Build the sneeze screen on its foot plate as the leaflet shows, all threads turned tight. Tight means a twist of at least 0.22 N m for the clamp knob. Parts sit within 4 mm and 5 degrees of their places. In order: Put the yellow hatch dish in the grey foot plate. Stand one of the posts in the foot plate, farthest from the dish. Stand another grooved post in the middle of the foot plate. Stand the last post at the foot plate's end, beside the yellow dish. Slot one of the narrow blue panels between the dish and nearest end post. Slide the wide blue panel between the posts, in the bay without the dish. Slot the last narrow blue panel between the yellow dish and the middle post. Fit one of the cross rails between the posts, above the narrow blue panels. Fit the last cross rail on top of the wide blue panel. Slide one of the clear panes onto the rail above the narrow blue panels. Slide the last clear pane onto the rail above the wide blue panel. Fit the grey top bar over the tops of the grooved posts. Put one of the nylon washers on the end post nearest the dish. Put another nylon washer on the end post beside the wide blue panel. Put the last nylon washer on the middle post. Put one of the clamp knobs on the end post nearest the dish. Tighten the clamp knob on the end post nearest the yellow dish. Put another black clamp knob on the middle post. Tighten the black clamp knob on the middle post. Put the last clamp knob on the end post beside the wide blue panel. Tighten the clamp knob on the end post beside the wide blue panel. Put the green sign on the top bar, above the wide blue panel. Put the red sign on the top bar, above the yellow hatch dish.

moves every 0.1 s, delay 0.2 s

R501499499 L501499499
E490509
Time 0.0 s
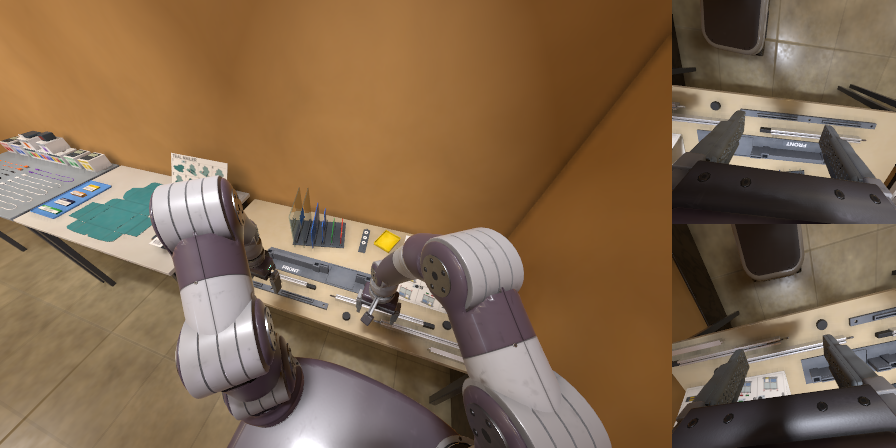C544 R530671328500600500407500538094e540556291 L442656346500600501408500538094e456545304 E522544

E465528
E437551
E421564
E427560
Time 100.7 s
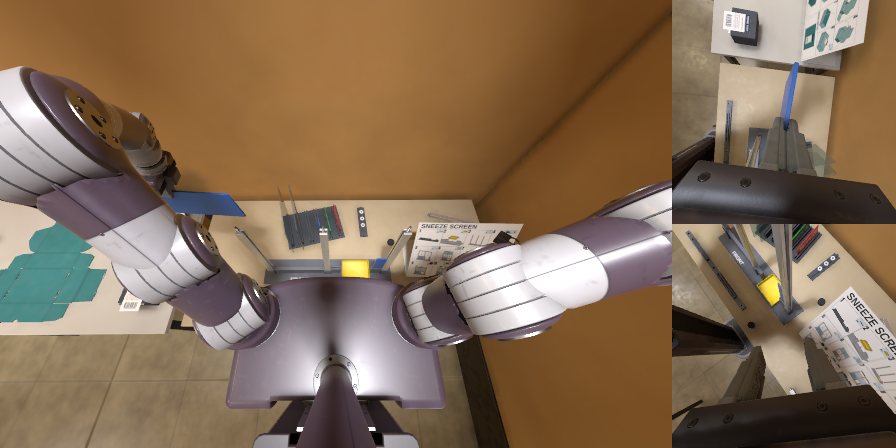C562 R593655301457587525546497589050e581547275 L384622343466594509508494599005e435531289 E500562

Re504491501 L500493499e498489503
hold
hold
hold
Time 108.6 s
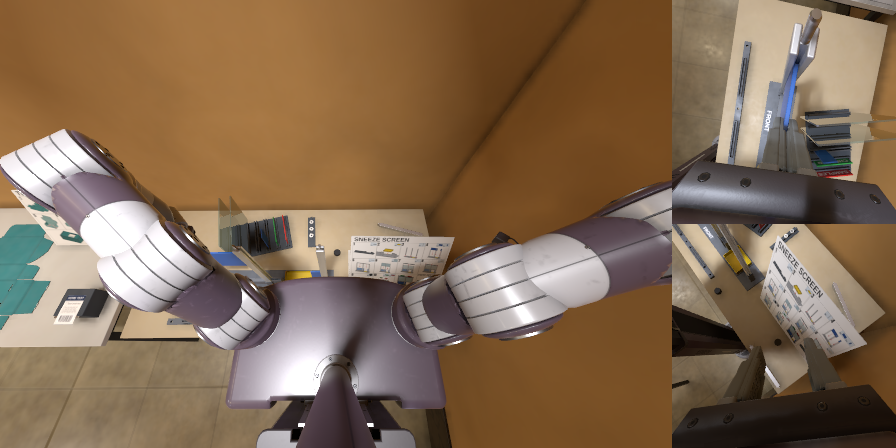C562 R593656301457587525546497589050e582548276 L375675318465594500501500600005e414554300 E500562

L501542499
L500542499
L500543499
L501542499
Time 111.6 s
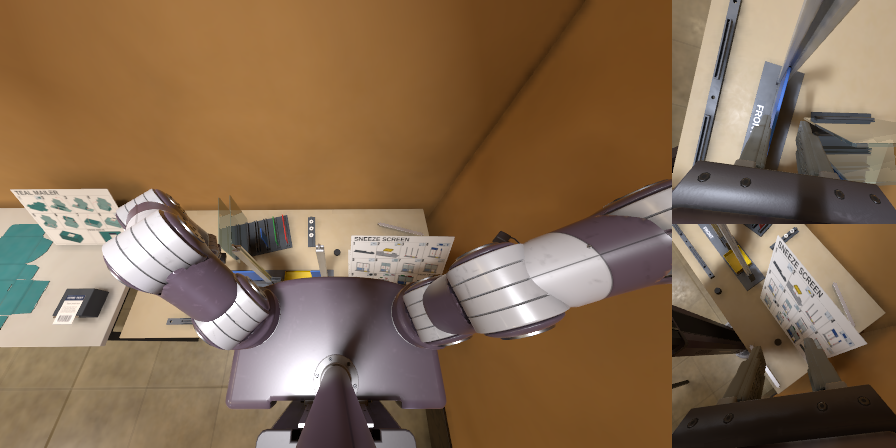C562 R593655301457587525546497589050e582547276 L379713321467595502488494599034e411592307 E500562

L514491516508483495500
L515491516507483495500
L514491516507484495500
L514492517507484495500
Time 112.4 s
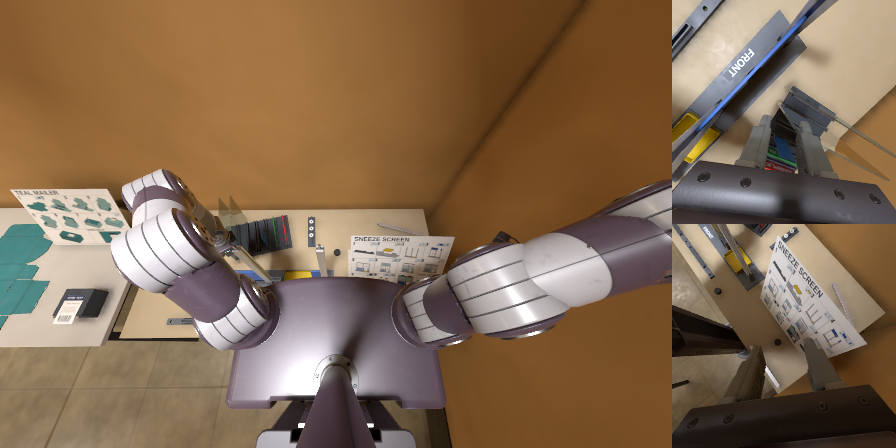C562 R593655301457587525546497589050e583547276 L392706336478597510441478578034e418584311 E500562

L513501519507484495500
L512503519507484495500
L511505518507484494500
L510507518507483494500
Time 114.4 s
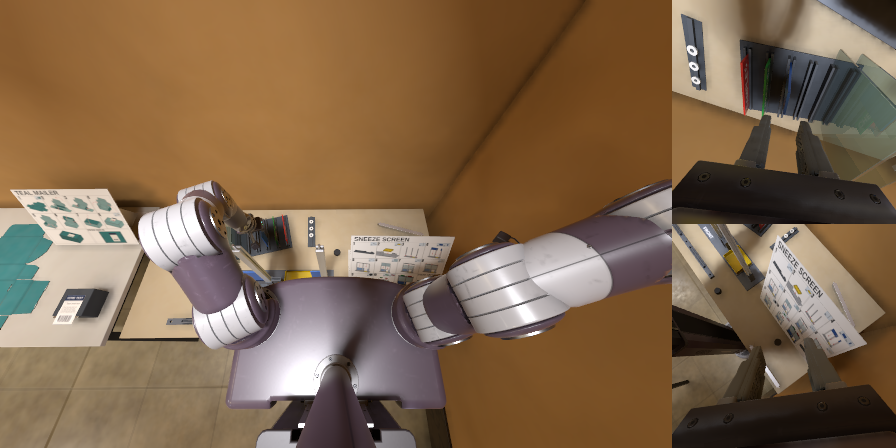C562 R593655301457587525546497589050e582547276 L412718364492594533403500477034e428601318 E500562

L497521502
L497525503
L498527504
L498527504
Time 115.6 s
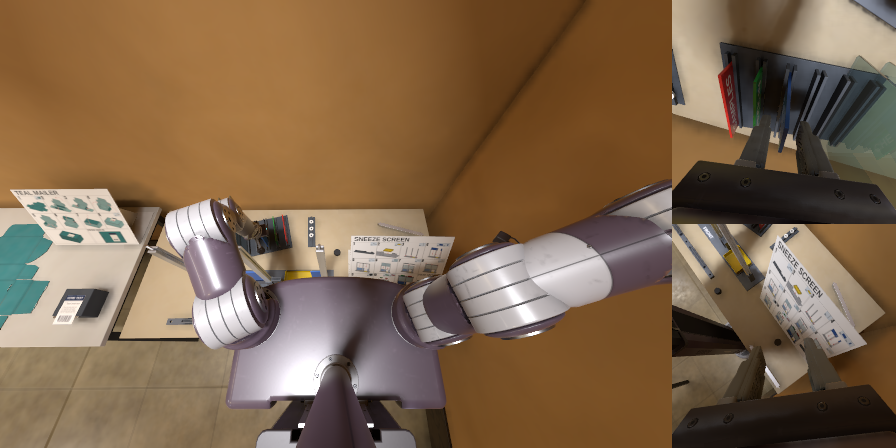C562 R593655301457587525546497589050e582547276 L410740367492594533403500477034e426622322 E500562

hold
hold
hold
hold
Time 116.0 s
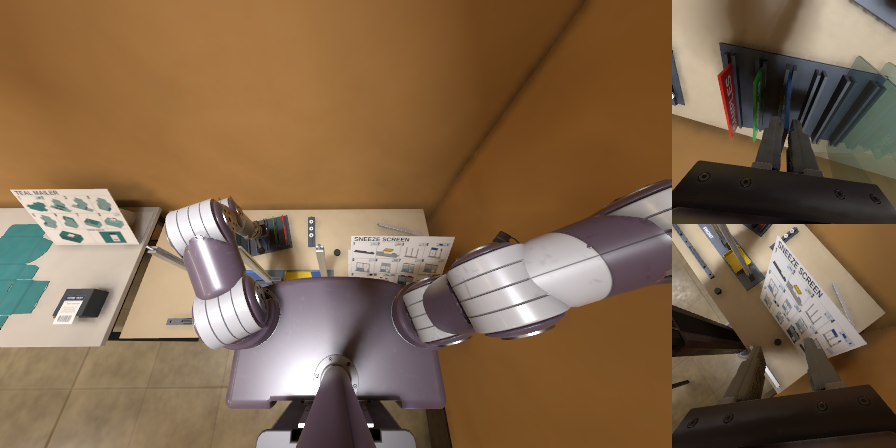C562 R593655301457587525546497589050e582547276 L410740367492594533403500477004e426622322 E500562

hold
L499491499
L499480500
L500471500
L501465499500499500500
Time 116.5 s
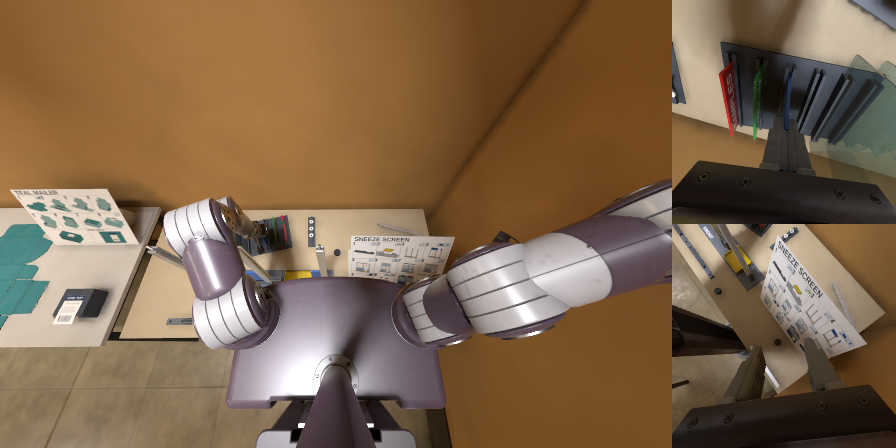C562 R593655301457587525546497589050e583547276 L410737367492594533403500477004e426621322 E500562

L502462499501497497500
L503461500502495495500
L504461500504491493500
L507461499507488491500
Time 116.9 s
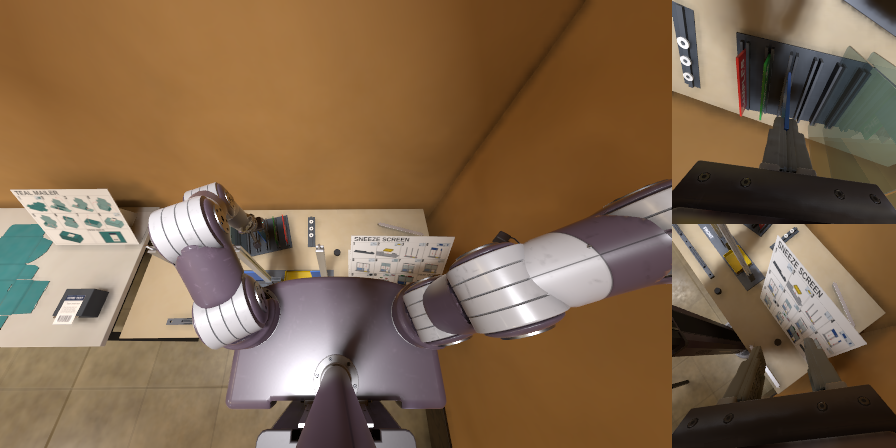C562 R593656301457587525546497589050e582547276 L410722368493594534403502474004e426607322 E500562

L510462497508486492500
L511462495509485495500
L513461494509484497500e523474469
L514462493509484499500e526476468
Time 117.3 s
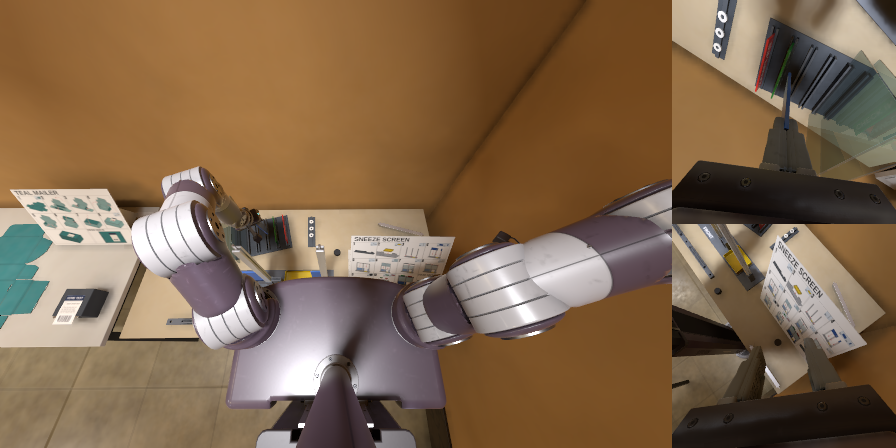C562 R593655301457587525546497589050e583547276 L414705367496590543411516458004e426591319 E500562

L513465494507485500500e524478473
L511466495505486501500
L511466496503486501500
L510466496501486501500
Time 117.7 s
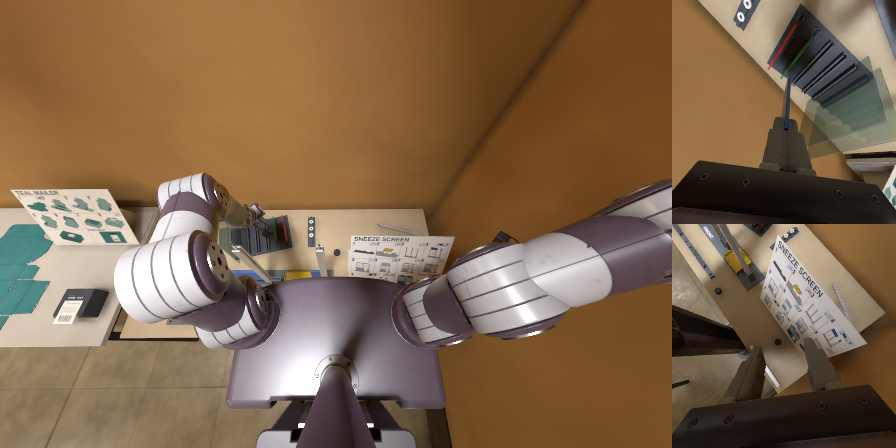C562 R593656301457587525546497589050e582547276 L419691365487585551421523443004e436580307 E500562

L509464497500486501500
L509462497499486500500
L510461496498486500500
L511460494498486500500
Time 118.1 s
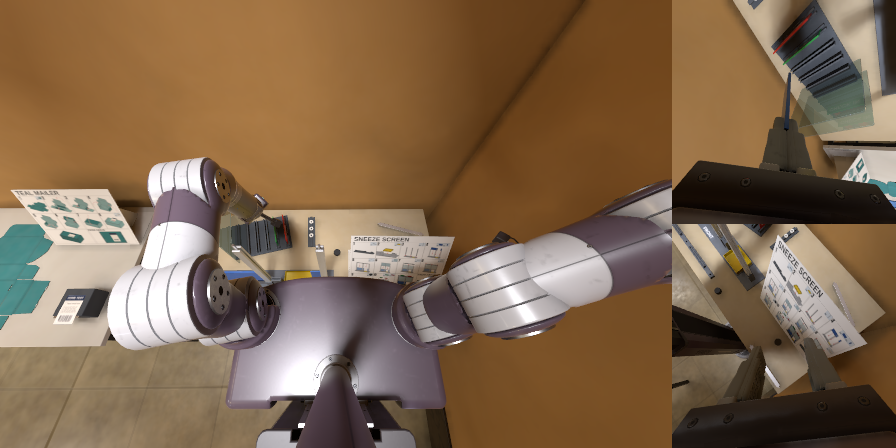C562 R593656301457587525546497589050e583547276 L425674363474583549437524426004e444567303 E500562

L512459493498486500500
L513459492498485500500
L513459492498485500500
L512458493498485500500
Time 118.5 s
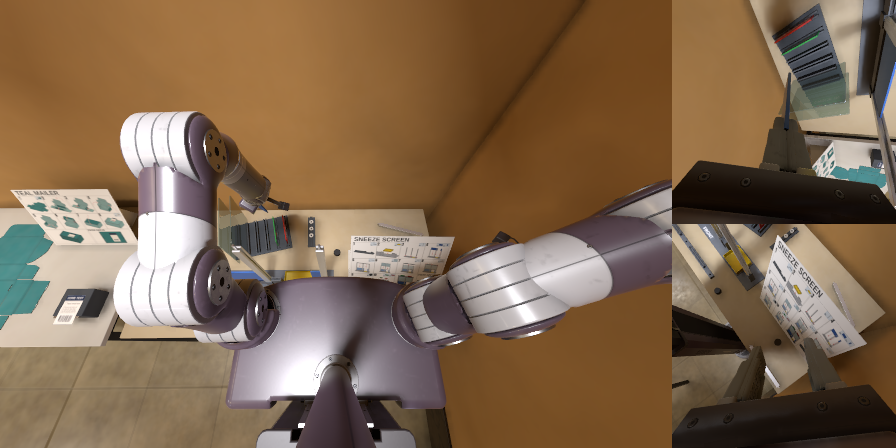C562 R593656301457587525546497589050e582547276 L430656361465584541453522414004e450549304 E500562

L511458494498486500500
L510458495497487499500
L509463496496489497500
L508470496496492496500
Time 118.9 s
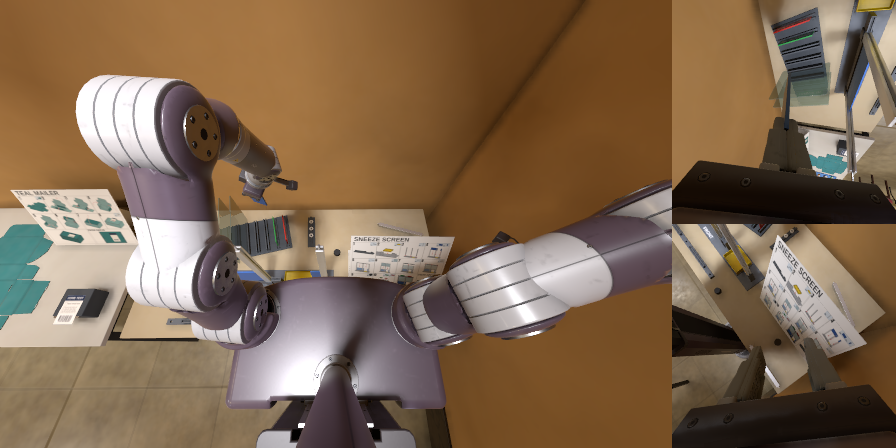C562 R593656301457587525546497589050e582547276 L435640358458585532471521407004e454536298 E500562

L504483498497496498500
hold
hold
hold
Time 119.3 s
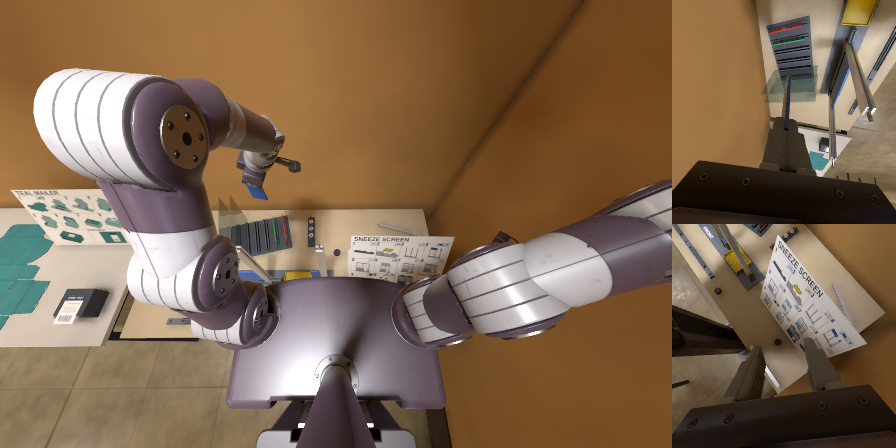C562 R593656301457587525546497589050e582547276 L439627357459588523483517403004e455531292 E500562

hold
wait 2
L498499499
hold
hold
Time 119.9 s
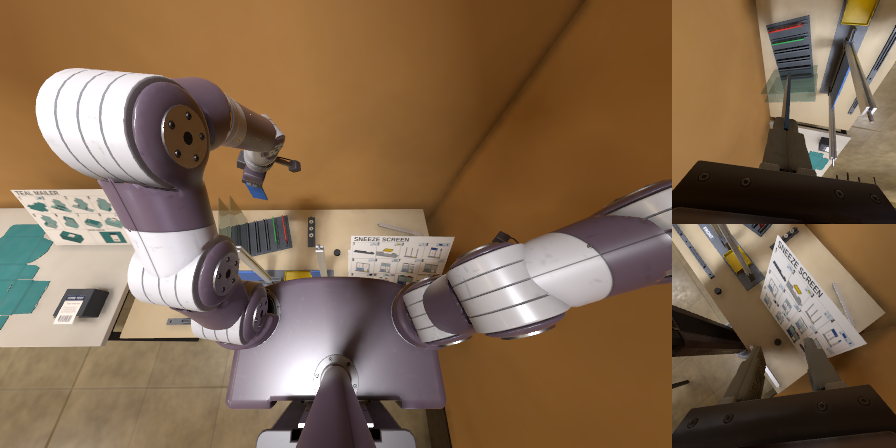C562 R593656301457587525546497589050e582547276 L439628357458588522483516403004e455532293 E500562

hold
B496501500
B486505500
B472511500
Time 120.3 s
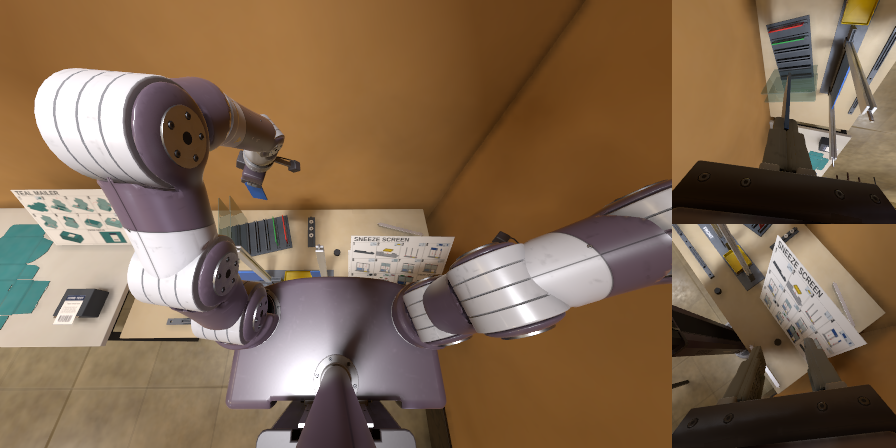C562 R593656301457587525546497589050e582547276 L438627357458588522483516403004e455532292 E500562

B459516500
B451519500
B451520500
B454518500
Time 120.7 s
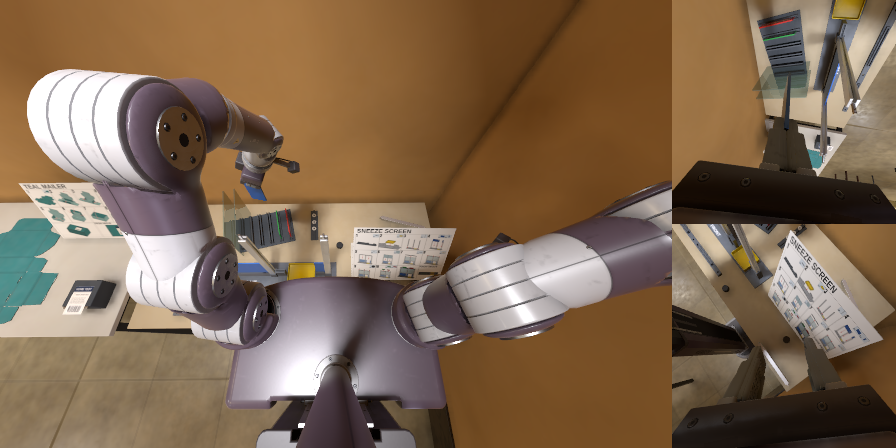C562 R592656299457587524545498589050e580547271 L438628355458588522483516403004e453531287 E500562

B463515500
B477509500
hold
hold
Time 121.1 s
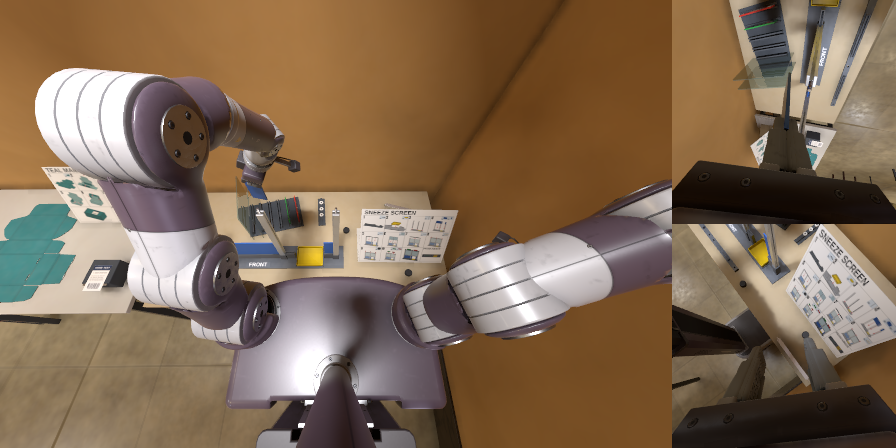C561 R593655303457587526546496589050e584548280 L439627358459588523483517403004e457532297 E500562

hold
hold
hold
hold
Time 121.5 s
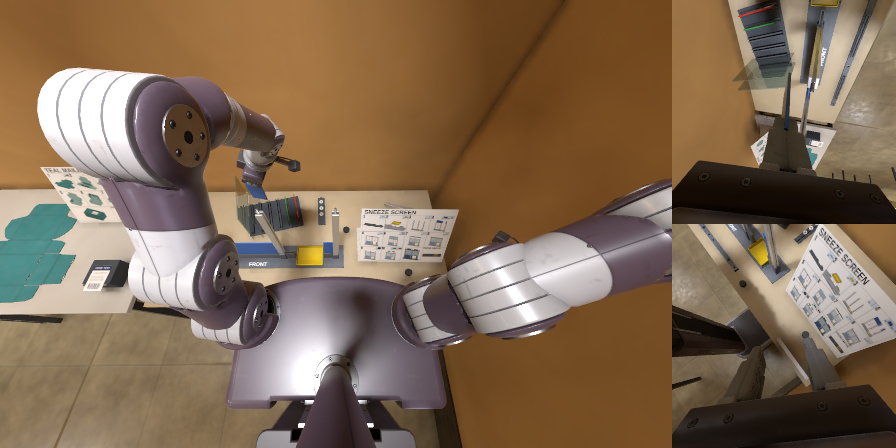C562 R592656301457587525546497589050e582548275 L438628357458588522483516403004e455532292 E500562

hold
hold
hold
hold
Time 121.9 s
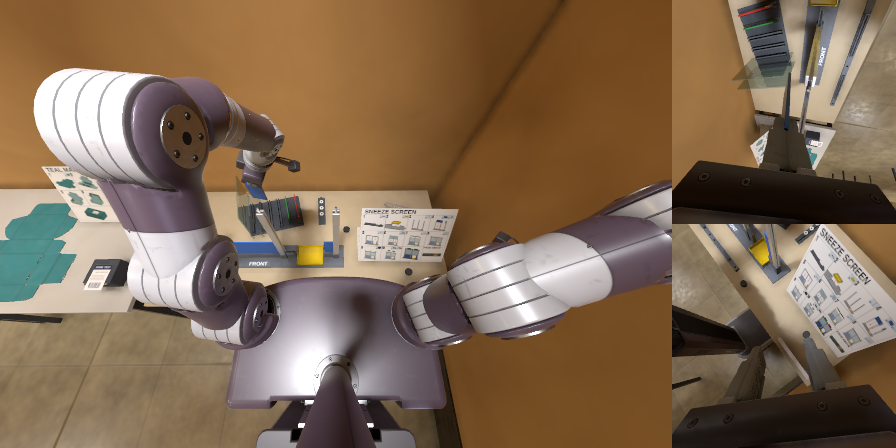C562 R593656302457587525546497589050e583547277 L439627357459588522483517403004e455532293 E500562

L502491494498497499500
L504483486495494497500
L505481479492492496500
L506484476490491495500
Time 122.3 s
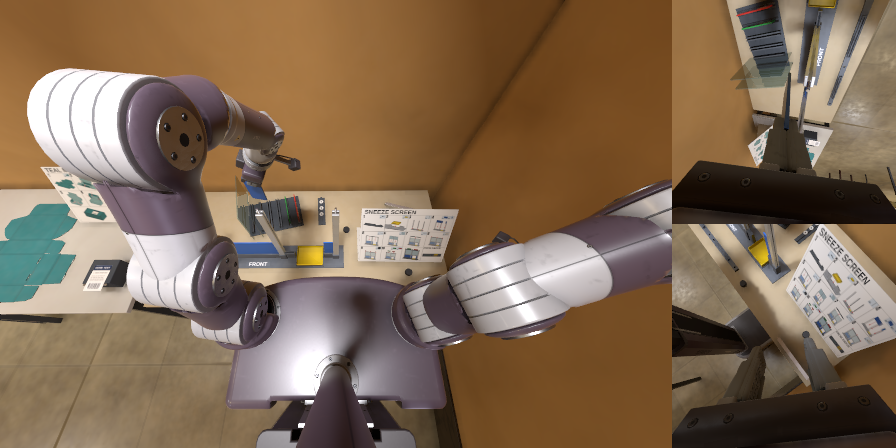C562 R593656301457587525546497589050e582547275 L439626356458589521485515402004e455531291 E500562

L506491479491492494500
L505498485493494495500
L503500492496497497500
L500500497498499499500
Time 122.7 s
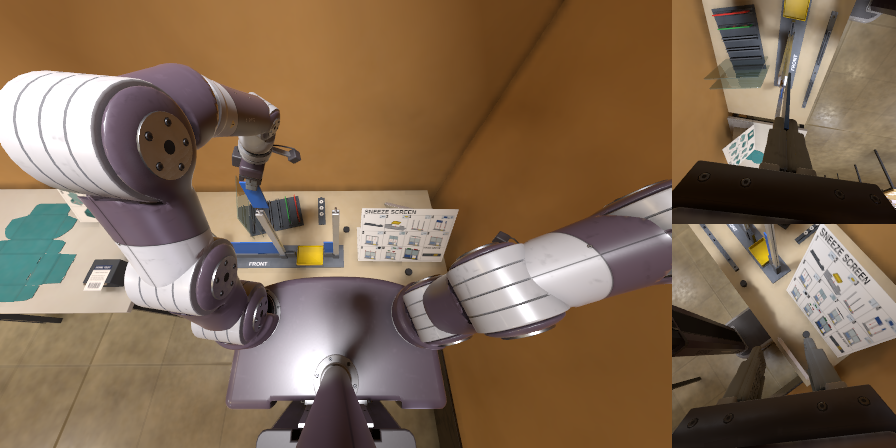C562 R593656301457587525546497589050e582547276 L442620347464593503498503400004e454529288 E500562

hold
hold
L499505500
L499511502501500499500
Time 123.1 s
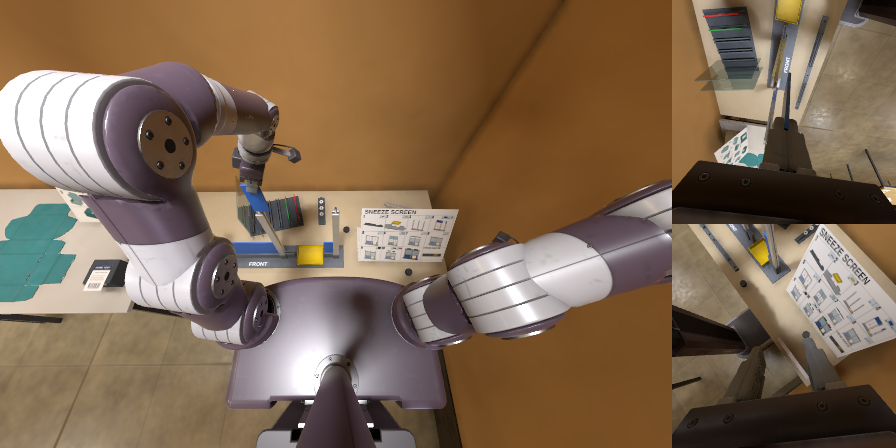C562 R593656301457587525546497589050e582547276 L442620345466594500500500400004e454529288 E500562

L499515506
L499517508501501499500
L499515509502501499500
L499511508
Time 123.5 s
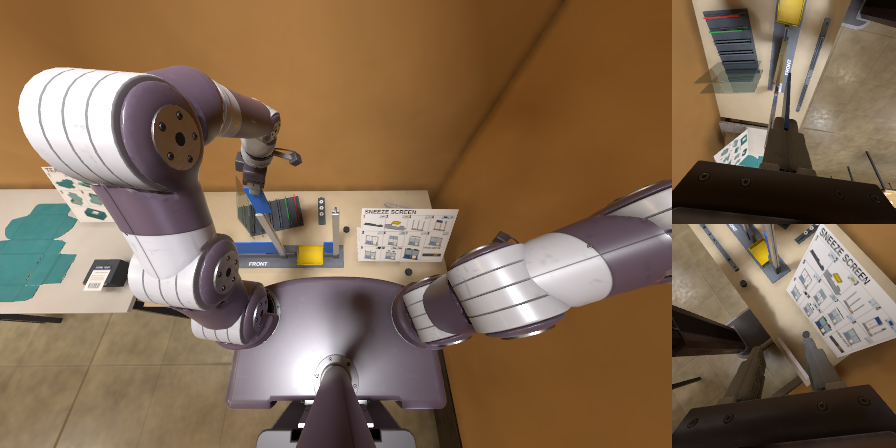C562 R593656301457587525546497589050e582547276 L442625347467594500500500400004e454531291 E500562

L500507505
L500505502
hold
hold
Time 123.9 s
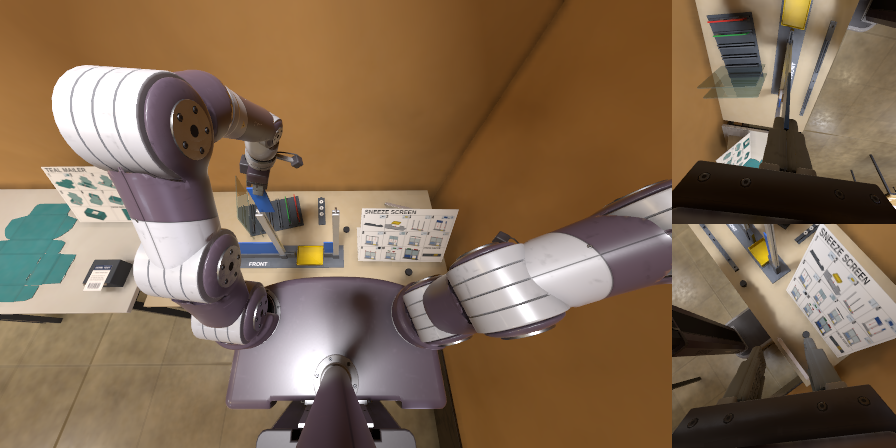C562 R593656301457587525546497589050e582547276 L443630350467594502499502400004e455533296 E500562

hold
L499501499
L499504499
L499507500
L499508500
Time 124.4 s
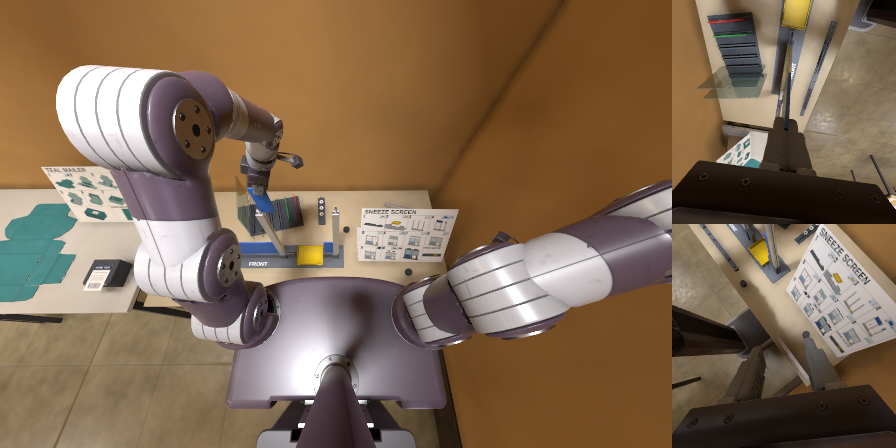C562 R593656301457587525546497589050e582547276 L443631351467594502499502400004e455533296 E500562

L498507499
L499505499
L499503499
hold
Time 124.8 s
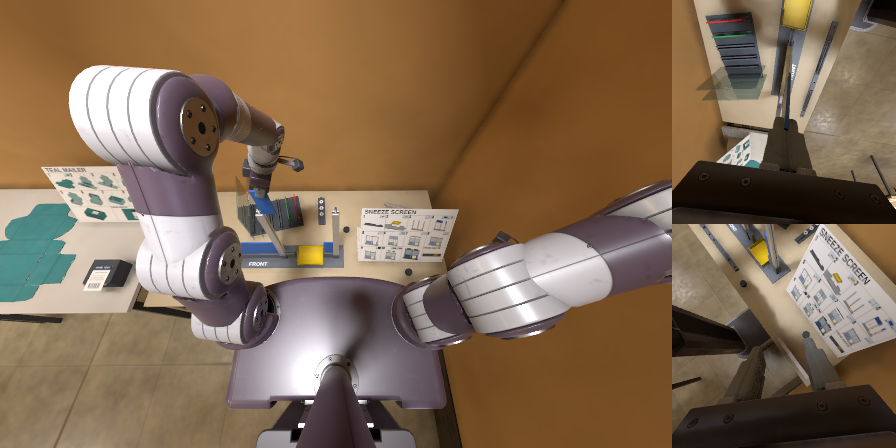C562 R593656301457587525546497589050e582547276 L443634351467594502499502400004e455534298 E500562

hold
hold
L499509499
L499521499
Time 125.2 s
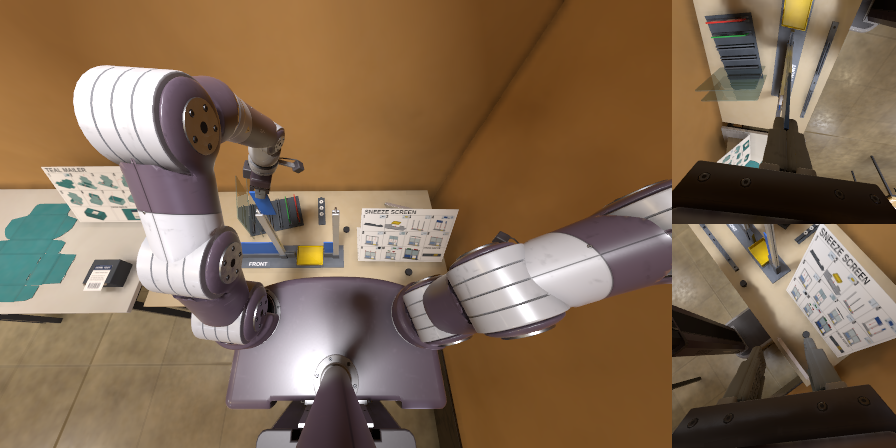C562 R593656301457587525546497589050e582547276 L443635351467594502499502400004e455534299 E500562

L499531499
L499538499
L499541499
L499542499
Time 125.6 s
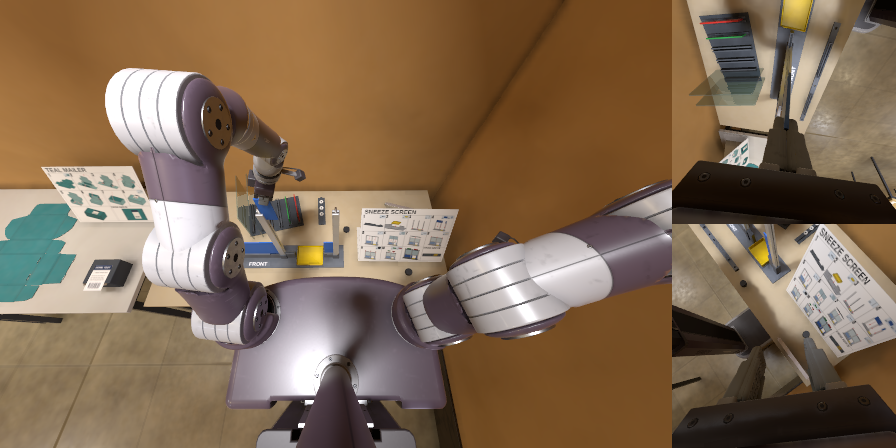C562 R593656301457587525546497589050e582547276 L443646351467594502499502400004e456538305 E500562

L499543499
L499543499
L500542499
L500542499
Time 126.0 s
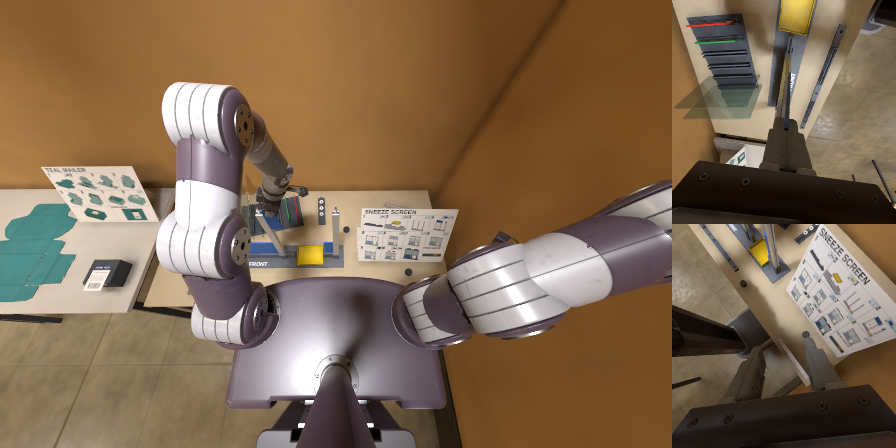C562 R593656301457587525546497589050e582547276 L442665351467594501499501400004e457548316 E500562

L499543499
L499543499
L499543499
L499542499
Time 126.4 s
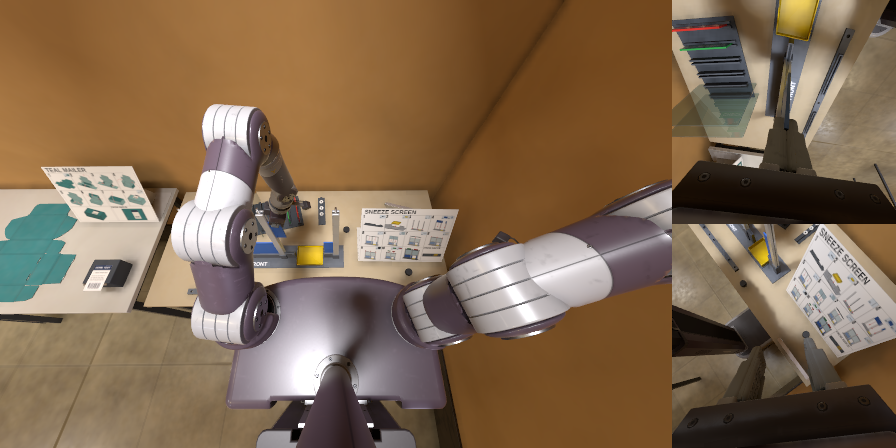C562 R593656301457587525546497589050e582547276 L442684351467594501499501400004e458562327 E500562

L499543499
L499542499
L499540500
L499537499
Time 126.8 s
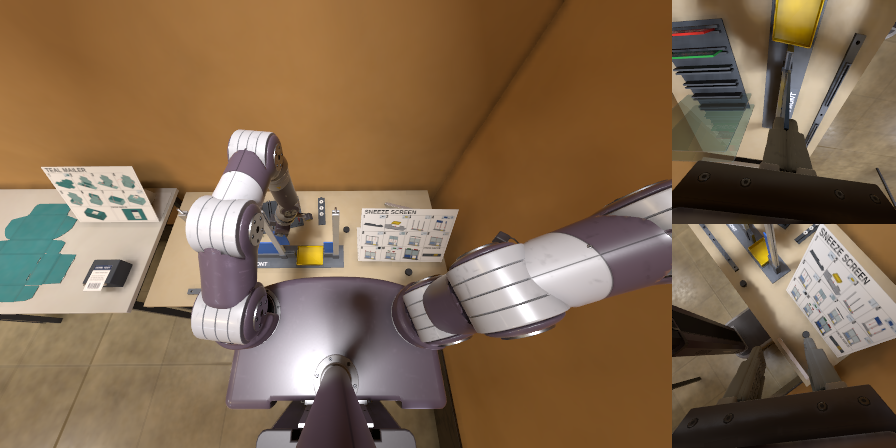C562 R593656301457587525546497589050e582547276 L442704351467594501499501400004e459579334 E500562

L498531499
L498525499
L499518499
L499511499
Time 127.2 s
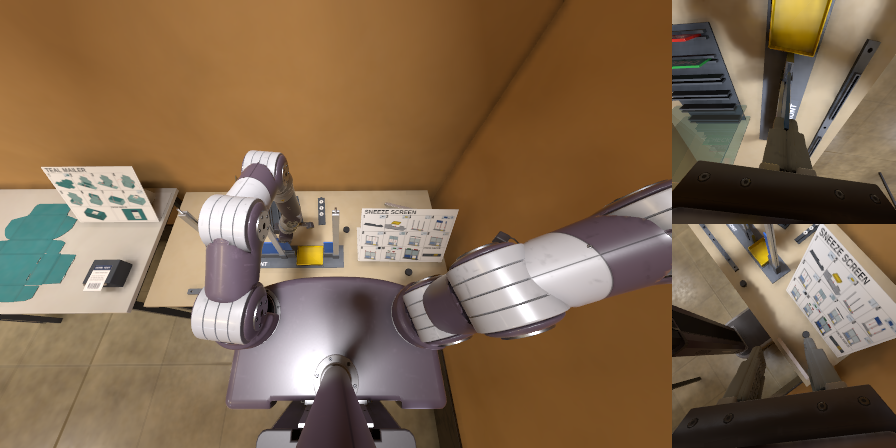C562 R593656301457587525546497589050e582547276 L442717351468595502499501400004e459595336 E500562

L499505499
L499501500
hold
hold
